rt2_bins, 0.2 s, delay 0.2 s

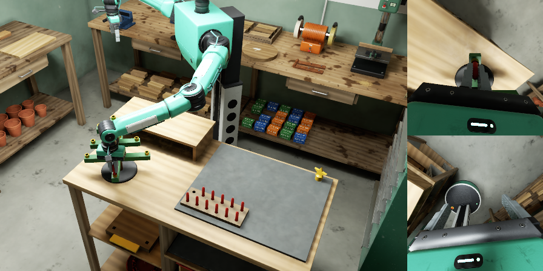R 462 -279 368, 0 0 -100, 0 -100 0, 110. L 703 549 143, 0 -1 -100, 89 -46 1, 11. Base. Camera 881 1820 1319, -33 -71 -62, -91 41 2

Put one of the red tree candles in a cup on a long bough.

0 128 128 128 128 128 128 0 128 128 128 128 128 128 190 128 128 128
